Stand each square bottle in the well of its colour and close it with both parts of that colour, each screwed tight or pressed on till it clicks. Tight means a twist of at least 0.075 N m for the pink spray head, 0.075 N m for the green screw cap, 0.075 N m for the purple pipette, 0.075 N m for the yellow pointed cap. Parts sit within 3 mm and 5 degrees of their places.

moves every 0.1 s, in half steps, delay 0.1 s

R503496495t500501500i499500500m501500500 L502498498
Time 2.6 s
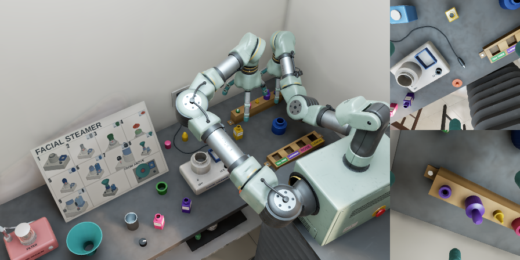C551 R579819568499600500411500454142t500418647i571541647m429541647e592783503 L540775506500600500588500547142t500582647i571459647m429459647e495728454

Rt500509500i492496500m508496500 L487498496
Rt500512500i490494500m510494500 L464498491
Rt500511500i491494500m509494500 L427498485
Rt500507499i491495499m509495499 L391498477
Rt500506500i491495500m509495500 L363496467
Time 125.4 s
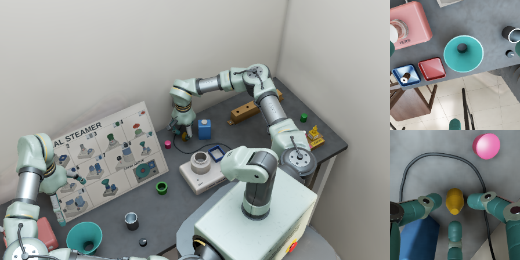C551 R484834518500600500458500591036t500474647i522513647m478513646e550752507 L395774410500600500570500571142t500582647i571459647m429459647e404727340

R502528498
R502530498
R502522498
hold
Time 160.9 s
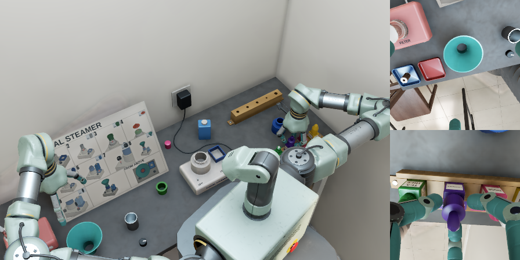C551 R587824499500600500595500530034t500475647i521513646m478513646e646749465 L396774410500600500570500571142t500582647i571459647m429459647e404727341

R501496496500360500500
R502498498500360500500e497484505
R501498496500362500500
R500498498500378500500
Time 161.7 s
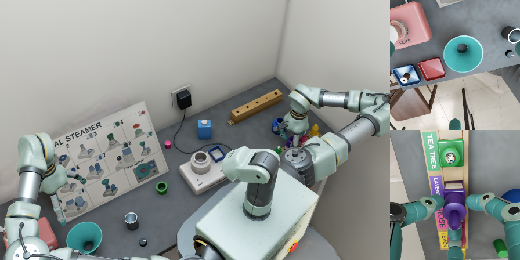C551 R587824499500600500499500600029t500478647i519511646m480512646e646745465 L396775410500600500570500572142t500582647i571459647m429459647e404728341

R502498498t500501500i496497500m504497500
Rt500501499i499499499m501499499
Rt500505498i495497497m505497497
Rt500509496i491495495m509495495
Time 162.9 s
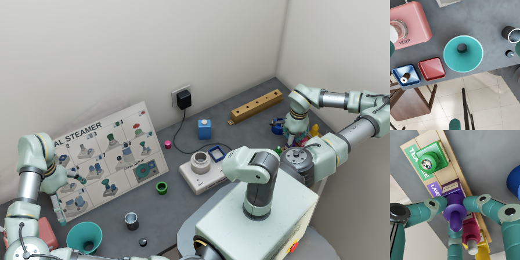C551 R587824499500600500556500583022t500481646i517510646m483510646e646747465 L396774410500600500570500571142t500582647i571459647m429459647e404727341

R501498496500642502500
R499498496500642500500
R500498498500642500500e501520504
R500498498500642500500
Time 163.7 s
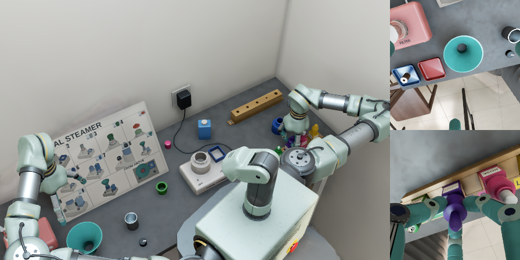C551 R587824499500600500583500445022t500481646i517510646m483510646e647753464 L396774410500600500570500571142t500582647i571459647m429459647e404727341

R500498498500642500500
R500498498500642500500e498528500
R500498498500642500500
R502498498500642500500
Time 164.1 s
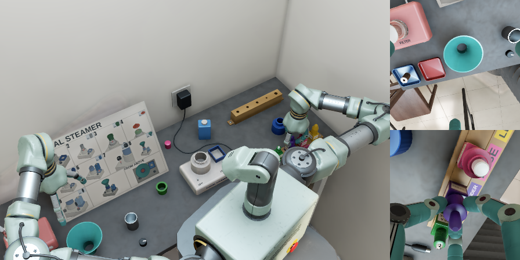C551 R587824499500600499521499402022t500481646i517510646m483510646e647757463 L396774410500600500570500571142t500582647i571459647m429459647e404727341

R500498498500640500500e498526500
R500498498500640500500
R500498498500640500500e494534501
R501498496500642500500
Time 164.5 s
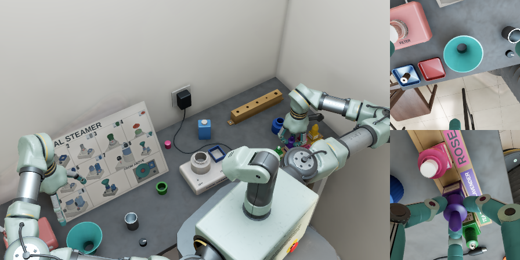C551 R587824499500600499446499416022t500481646i517510646m484510646e647761462 L396775410500600500570500572142t500582647i571459647m429459647e404727341

R502498498500642500500
R502498498500642500500e496530499
R500498498500640500500
R500498498500640500500m509493496e494538499
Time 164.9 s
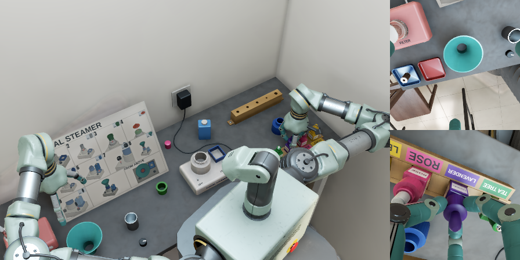C551 R587824499500600499402499478022t500481646i517509646m484511646e647766461 L396774410500600500570500571142t500582647i571459647m429459647e404727341

R500498498500638500500
R499498496500622500500i488496495m507491496
R500498498500600500500i487498495m506490496e492526501
R500498498500564500500i485500494
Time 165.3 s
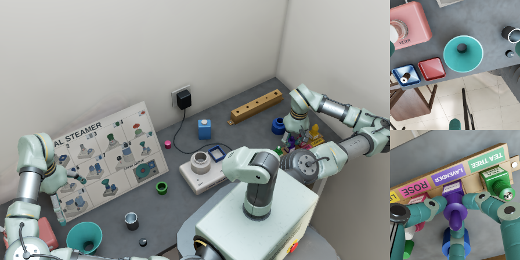C551 R587824499500600500413500549023t500481646i519506646m486512646e646771461 L396774410500600500570500571142t500582647i571459647m429459647e404727341

R500498498500534500500m504488496
Ri485502495
Ri484503495m504487496
hold
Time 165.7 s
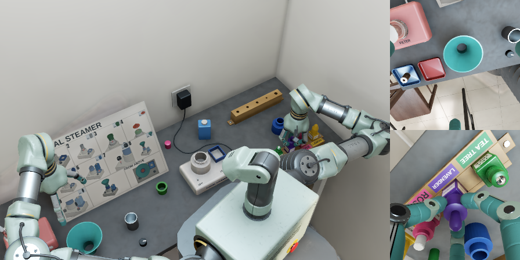C551 R587824499500600500424500565022t500481646i519505646m486512646e646773461 L396774410500600500570500571142t500582647i571459647m429459647e404727341

Ri484504495m503486495
Rt500504498i493500498m503495498
Rt500501500i500499500m500501500
Rt500499500i501501500m499501500
Rt500497500i502502500m497501500
Rt500496500i502503500m496501500
Rt500496500i503504500m495501500
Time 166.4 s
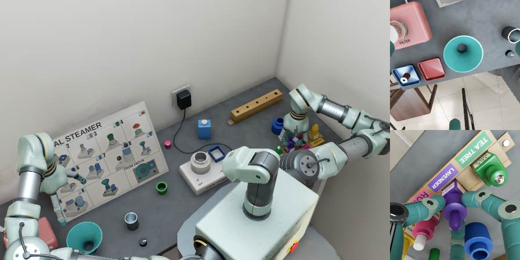C551 R587824499500600500425500566029t500477647i522506646m483514646e646773461 L396774410500600500570500571142t500582647i571459647m429459647e404727341

Rt500497500i501505501m495500501
hold
Ri500503500
Ri500502500m498499500
hold
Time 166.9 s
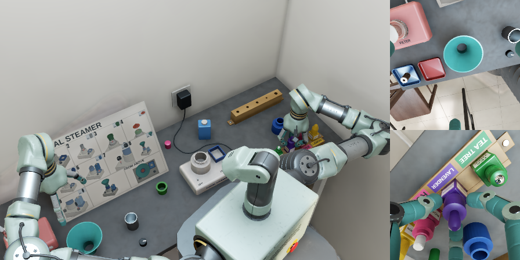C551 R587824499500600500425500566035t500474647i523512647m478513647e646773461 L396774410500600500570500571142t500582647i571459647m429459647e404727341

Ri500501500
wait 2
R502474498
R502452498t500499500i500501500
R502432498
R502428500500496500500
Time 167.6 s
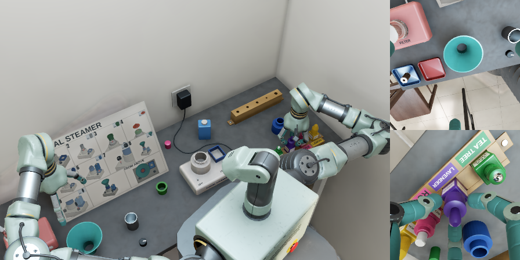C551 R587820499499600500425500566036t500474647i523513647m477513647e646771461 L396774410500600500570500571142t500582647i571459647m429459647e404727341

R505440507500482500500
R509454517500462500500e496478515
R514470526500432500500
R517482532500406500500
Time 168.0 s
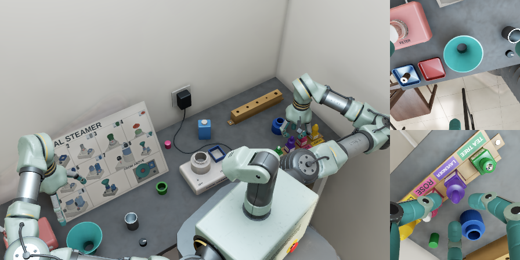C551 R588811501499600500418500557037t500473647i523513647m477513647e646767463 L396774410500600500570500571142t500582647i571459647m429459647e404727341

R519490533500384500500
R520496535502372500500e498470511
R520498535502366500500e498472511
R520502535502364500500e494476513
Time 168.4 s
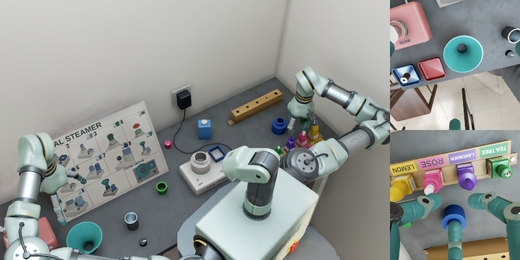C551 R591810507499600499400499498037t500473647i523513647m477513647e646762464 L396774410500600500570500571142t500582647i571459647m429459647e404727341

R520504535502364500500e494472513
R520506535502364500500e494474513
R519508533502364500500e496476511
R519510533502364500500e496478511
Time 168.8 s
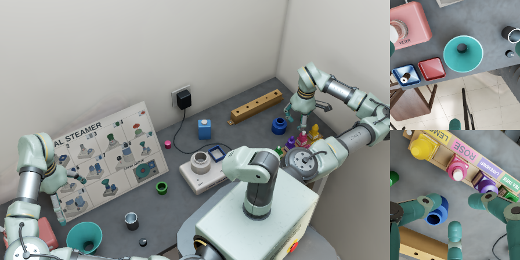C551 R594811513500600500428499430037t500473647i523513647m477513647e646757465 L396774410500600500570500571142t500582647i571459647m429459647e404727341

R519510533500364500500e490482516
R519510533500364500500
R519510533502362500500
R519512531502362500500
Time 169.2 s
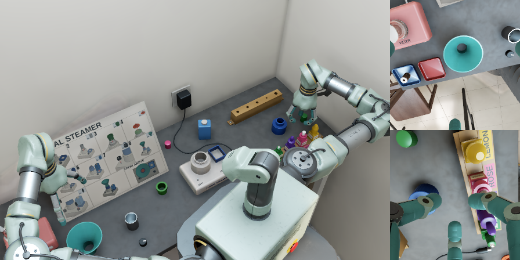C551 R597813519500600499495499400037t500473647i523513647m477513647e645754467 L396774410500600500570500571142t500582647i571459647m429459647e404727341

R517512532502364500500e490486516
R517512532502364500500e487494518
R517514534502364500500
R517514532500366500500
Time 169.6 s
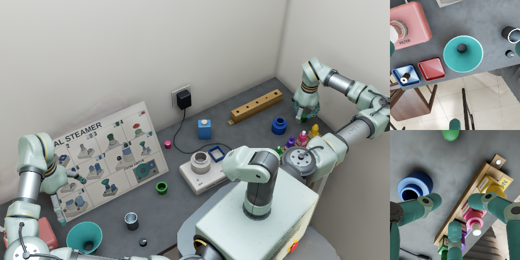C551 R599816524500600500565500424037t500473647i523513647m477513647e643752469 L396775410500600500570500572142t500582647i571459647m429459647e404727341

R519516531500380500500
R519516531502400500500
R517518532502430500500
R519520533502458500500
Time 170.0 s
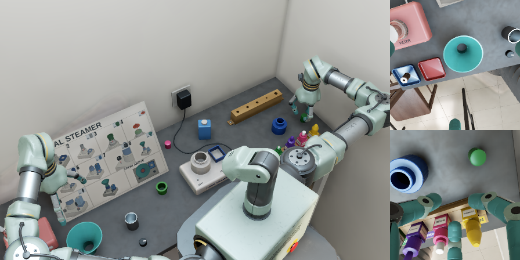C551 R602819530500600500598500478037t500473647i523513647m477513647e641751472 L396774410500600500570500571142t500582647i571459647m429459647e404727341

R525534545
R531546556
R529556556
R523556545
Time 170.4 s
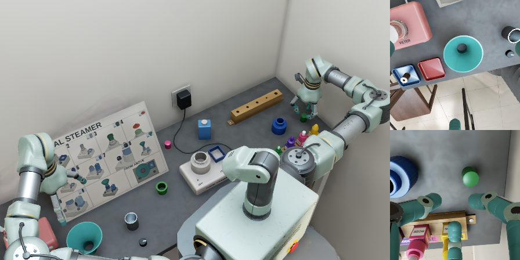C551 R606825538500600500600500491037t500473647i523513647m477513647e637751477 L396774410500600500570500571142t500582647i571459647m429459647e404727341

R514540526
hold
hold
R501496496
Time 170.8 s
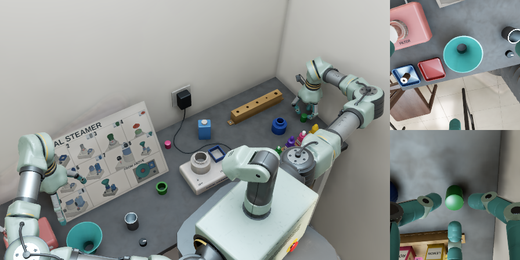C551 R608832543500600500600500491037t500473647i523513647m477513647e635752480 L396775410500600500570500571142t500582647i571459647m429459647e404727341

R501496496
hold
R500502498
R499512496500498500500
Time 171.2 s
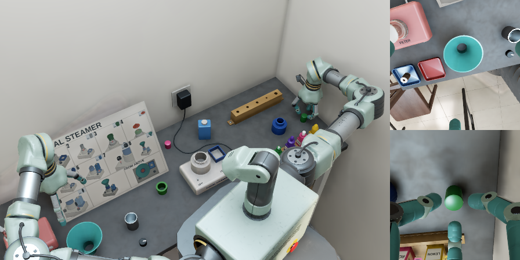C551 R609832543500600500600500491037t500473647i523513647m477513647e635752480 L396774410500600500570500571142t500582647i571459647m429459647e404727341

R499522496
R499528496
R499524496
R499516496
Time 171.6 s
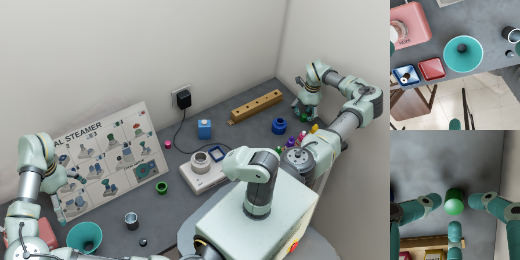C551 R608836542500600500600500492037t500473647i523513647m477513647e634753481 L396774410500600500570500571142t500582647i571459647m429459647e404727341

hold
hold
Rt500505500i495497500m504498500
hold
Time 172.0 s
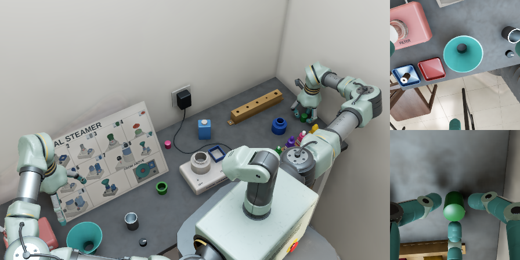C551 R608838542500600500600500492036t500474647i522513647m477513647e634753481 L396774410500600500570500571142t500582647i571459647m429459647e404727341

Rt500505500m504498500
Rt500505500i495497500m504498500
Rt500505500i495497500m504498500
Rt500505500i498498500m504498500
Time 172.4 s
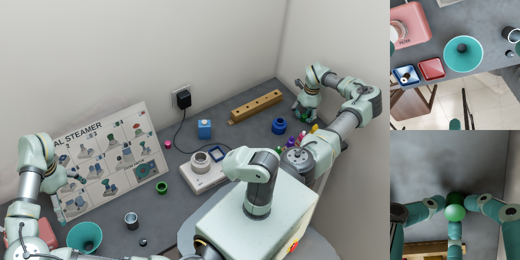C551 R608838542500600500600500492024t500480647i517510647m482510647e634753481 L396774410500600500570500571142t500582647i571459647m429459647e404727341

Rt500502499i497498498m502499499
Rt500505497i493495496m507496496
Rt500508495i488493493m510494494
Rt500509496i488493494m511493495
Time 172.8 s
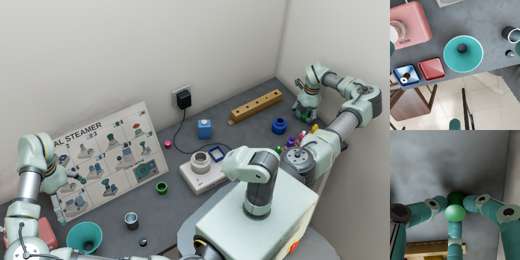C551 R608838542500600500600500492022t500481647i516509647m484510646e634753481 L396774410500600500570500571142t500582647i571459647m429459647e404727341

Rt500506497i491495496m506496497
Rt500506498
hold
hold
